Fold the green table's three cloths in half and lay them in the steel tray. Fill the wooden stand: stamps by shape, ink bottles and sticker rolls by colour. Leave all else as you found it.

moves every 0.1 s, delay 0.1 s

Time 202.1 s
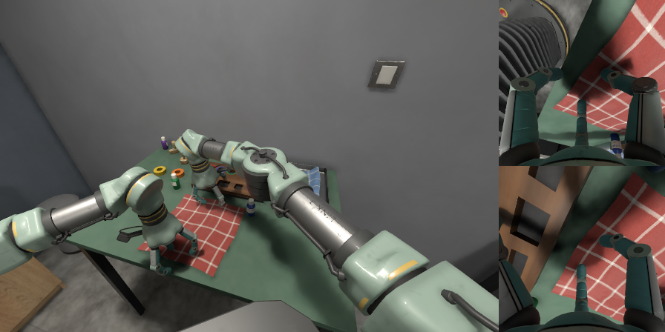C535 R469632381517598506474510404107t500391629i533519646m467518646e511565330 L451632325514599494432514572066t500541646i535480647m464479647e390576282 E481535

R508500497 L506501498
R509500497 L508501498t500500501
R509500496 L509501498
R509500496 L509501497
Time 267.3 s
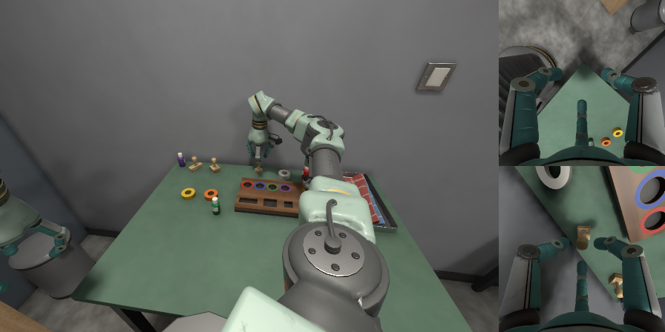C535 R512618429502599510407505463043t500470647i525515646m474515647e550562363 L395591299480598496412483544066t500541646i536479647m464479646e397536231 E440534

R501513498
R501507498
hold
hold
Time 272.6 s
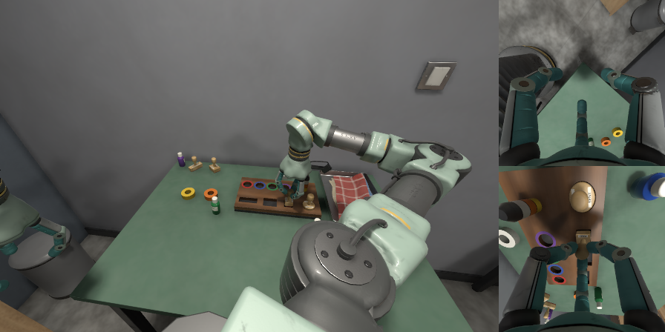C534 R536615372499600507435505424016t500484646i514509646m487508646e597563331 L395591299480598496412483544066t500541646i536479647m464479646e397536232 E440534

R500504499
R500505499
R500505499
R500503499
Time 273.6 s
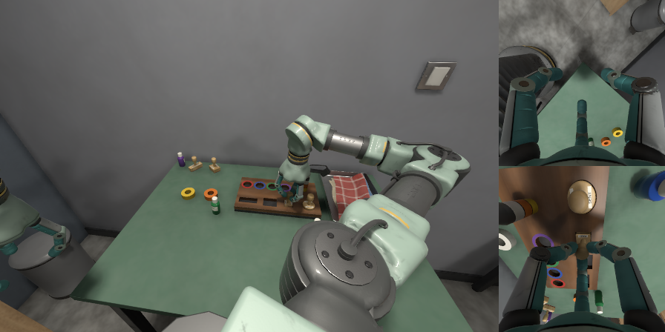C534 R536618372499600508435505424016t500484646i514509646m486509646e597563331 L395591299480598496412483544066t500541646i536479647m464479646e397536232 E440534

Rt500498500i502501500m498501500
Rt500497500i503502500m498502500
Rt500496500i504502500m497502500
Rt500489500i509505500m490505500
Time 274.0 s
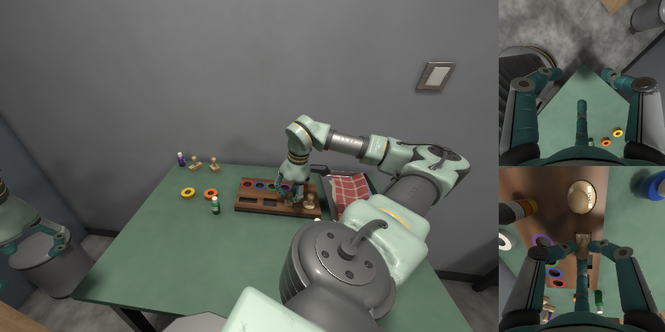C534 R536618372499600508435505424022t500481646i516510646m484510646e597563331 L395591299480598496412483544066t500541646i536479647m464479646e397536232 E440534

Rm491505500
Rt500493500i507504500
Rt500497500
Rm498501500
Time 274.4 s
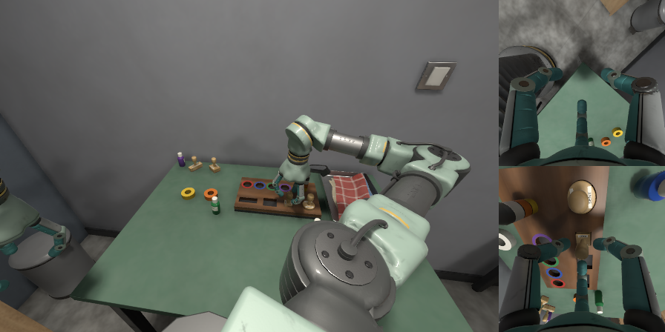C534 R536618372499600508435505424043t500471646i526515646m475515646e597563331 L395591299480598496412483544066t500541646i536479647m464479646e397536232 E440534

Rm499500500
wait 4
R501492498
R501485498
R501475498501501500500
R500470499501502500500e497494504
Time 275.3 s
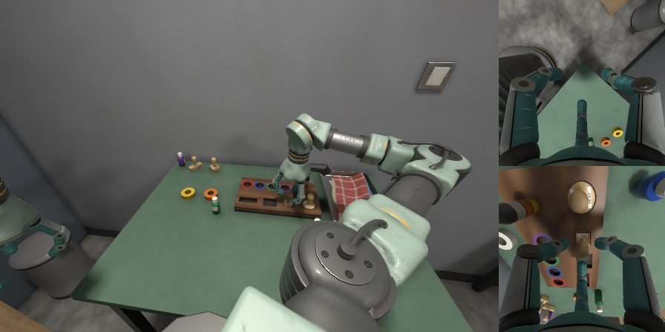C534 R536615372499600508435505424044t500470646i526515646m474515646e597562331 L395591299480598496412483544066t500541646i536479647m464479646e397536231 E440534

R499470502501508500500
R498473506500515501500
R496477513500520501500
R495479520501522500500
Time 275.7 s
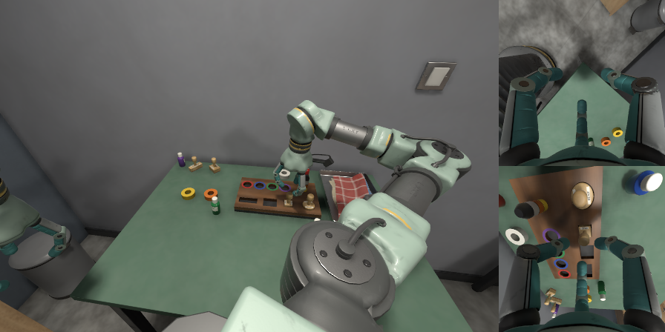C534 R536606374499600508427505432044t500470646i526515646m474515646e595561333 L395591299480598496412483544066t500541646i536479647m464479646e397536232 E440534

R493482527501522500500
R491484533501522500500
R489486541501522501500
R488488546501522500500
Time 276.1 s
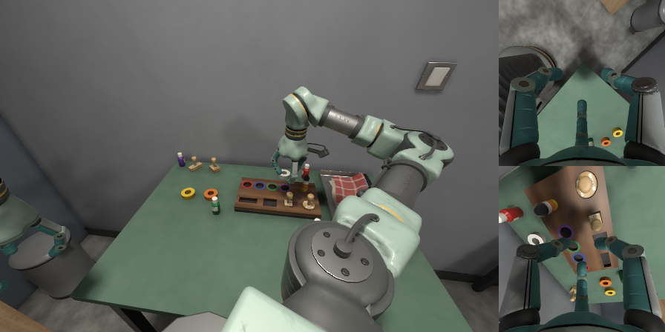C534 R534601383501600509412505453044t500470646i526515646m474515646e589558340 L395591299480598496412483544066t500541646i536479647m464479646e397536232 E440534

R487490549501522500500
R487493549501520500500
R490495541502516500500
R493497531502511500500
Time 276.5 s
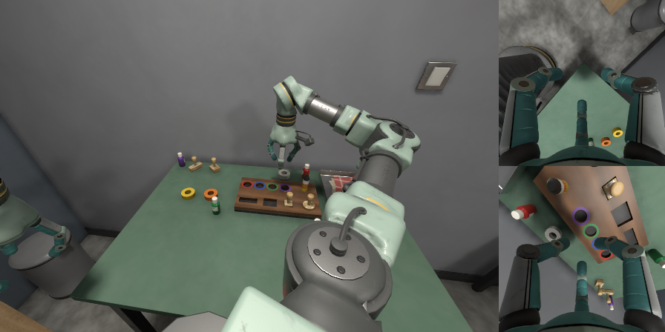C535 R530598400503600509403505475044t500470646i526515646m474515646e577557350 L395591299480598496412483544066t500541646i536479647m464479646e397536231 E440534

R496498517
R498498507
hold
hold
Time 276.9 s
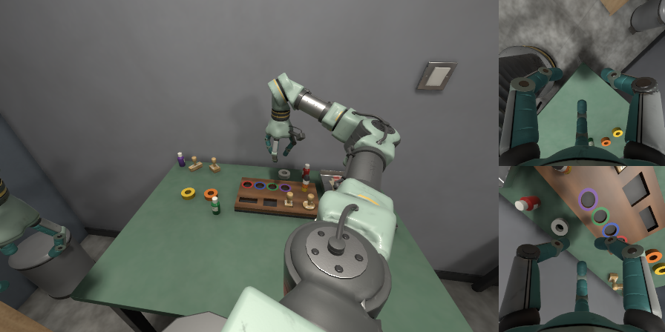C535 R528598406504599510402505483044t500470646i526515646m474515646e574557352 L395591299480598496412483544066t500541646i536479647m464479646e397536231 E440534

hold
R501498499500500500500 B503500503
B513500513
B526499527
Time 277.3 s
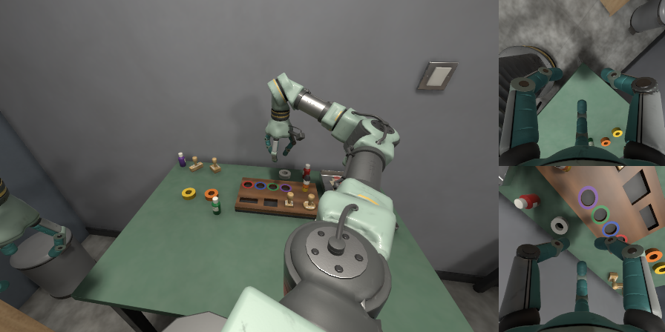C534 R528598407504599510402505483044t500470646i526515646m474515646e574557352 L395591299479598496412483544066t500541646i536479647m464479646e396536232 E440534

R495500500 B538499539
B545499545
B546500546
B541500542
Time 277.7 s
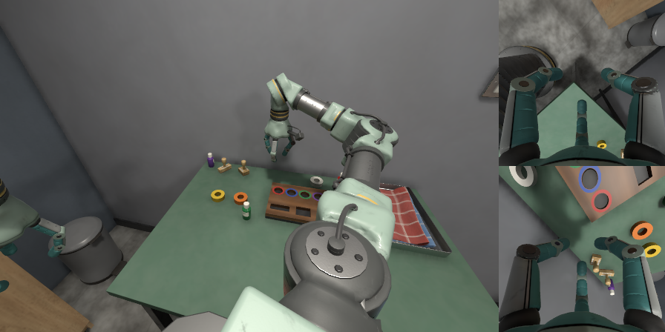C535 R528599406504599509402506482044t500470646i526515646m474515646e574557351 L395592299480598496412484544066t500541646i536479647m464479646e397536230 E440534

B532500533
B519499520
hold
hold
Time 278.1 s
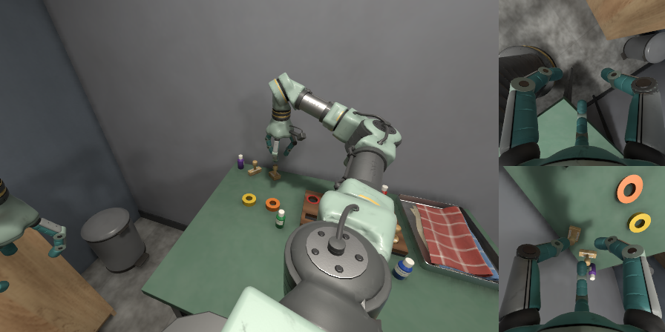C535 R530598406504599510402506483044t500470646i526515646m474515646e577557351 L397592299480598496412484544066t500541646i536479647m464479646e399535230 E440534

hold
hold
hold
hold
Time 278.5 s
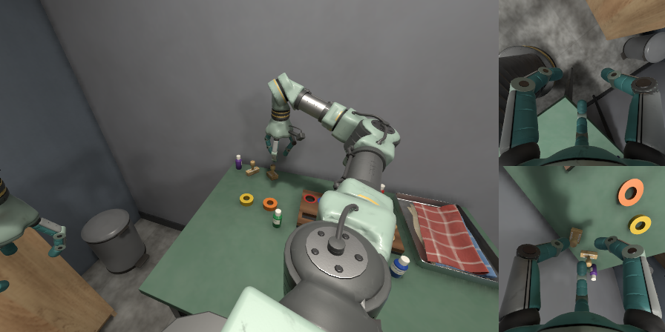C534 R528598406504599510402505482044t500470646i526515646m474515646e574557352 L395591299480598496412483544066t500541646i536479647m464479646e396536231 E440534

hold
hold
hold
hold
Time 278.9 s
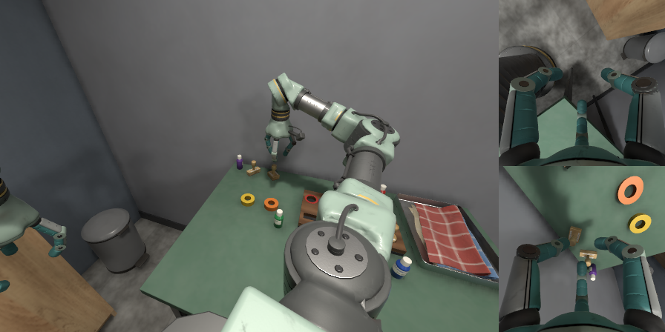C535 R528598406504599510402505483044t500470646i526515646m474515646e574557352 L395591299480598496412483544066t500541646i536479647m464479646e397536231 E440534

hold
hold
hold
R501504509
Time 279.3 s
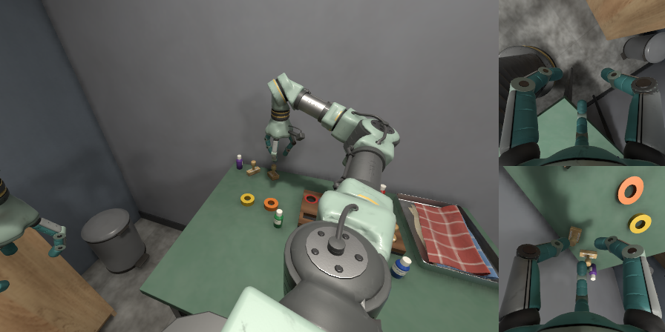C535 R528598406504599510402506483044t500470646i526515646m474515646e574557352 L395591299480598496412483544066t500541646i536479647m464479646e397536231 E440534

R501511521
R500522531
R499531534
R500538527
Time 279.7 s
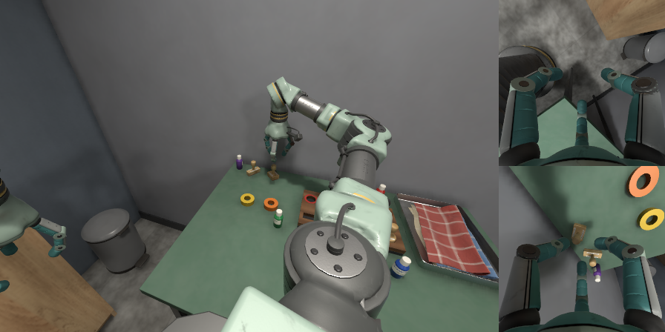C535 R528605415504599509402505482044t500470646i526515646m474515646e569558355 L395591299480598496412483544066t500541646i536479647m464479646e397536231 E440534

R500542516
R501540506
R501534500
R501522499
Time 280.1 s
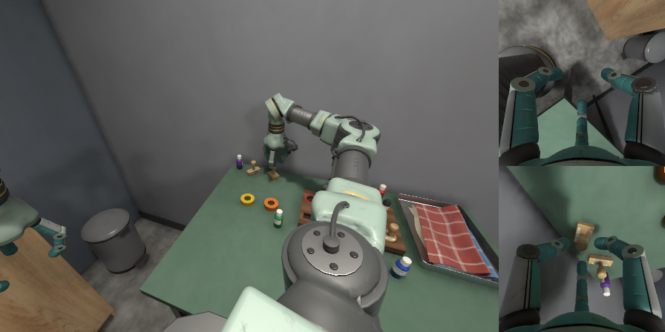C535 R528617419504599509402506482044t500470646i526515646m474515646e567559356 L395591299480598496412483544066t500541646i536479647m464479646e397536231 E440534

hold
hold
hold
hold
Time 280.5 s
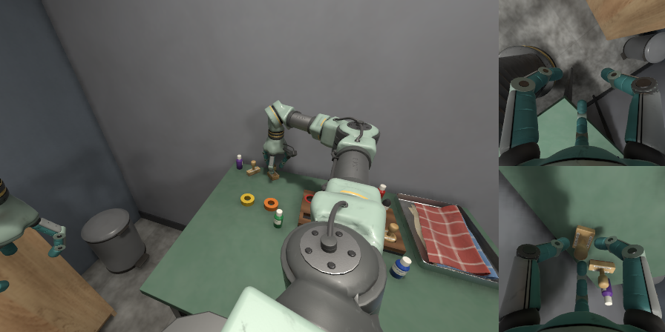C535 R528622419504599510402506483044t500470646i526515646m474515646e567560356 L395591299480598496412483544066t500541646i536479647m464479646e397536231 E440534

Rt500504500i497498500m503498500
R501498500t500511500i490494500m510494500
Rt500511500m510494500
Rt500510500i490494500m510494500
Rt500503499i496497498m504498498
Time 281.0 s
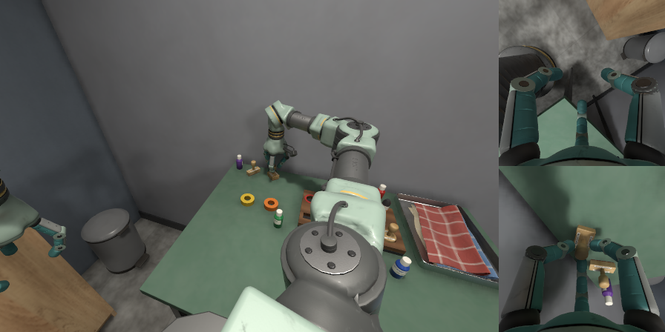C535 R528622420504599510402506483024t500480646i518511647m482510647e567560356 L395591299480598496412483544066t500541646i536479647m464479646e397536231 E440534

Rt500502500i498498500m502499500
Rt500502499i497498499m503498499
Rt500507498i492496497m508495497
Rt500510495i487493493m513492493
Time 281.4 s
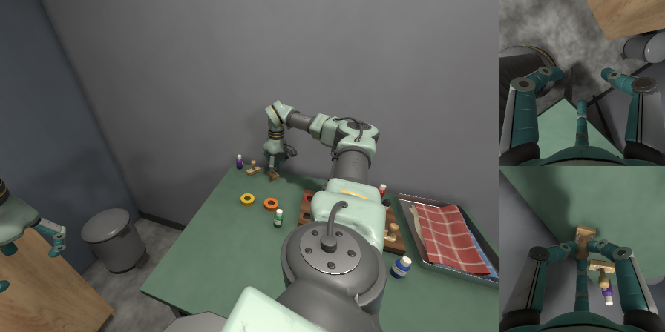C535 R528621420504599510402506483017t500483646i515508646m485508646e567560356 L395591299480598496412483544066t500541646i536479647m464479646e397536231 E440534

Rt500510495i487493493m513492493
hold
Rt500509496
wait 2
R500494498500500501500
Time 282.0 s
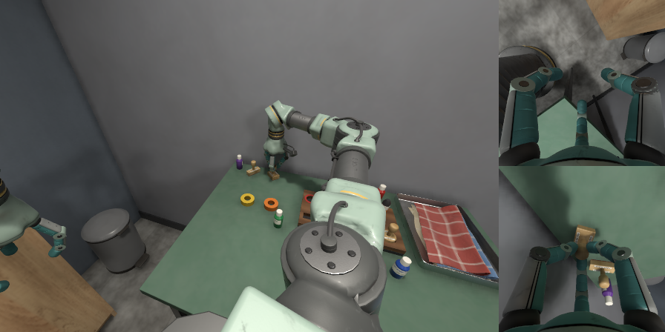C535 R528622420504599510402506483016t500484646i514508646m486508646e567560356 L395591299480598496412483544066t500541646i536479647m464479646e397536231 E440534

R500489498
R501482497499500502500
R502477496
R505473491499498501500
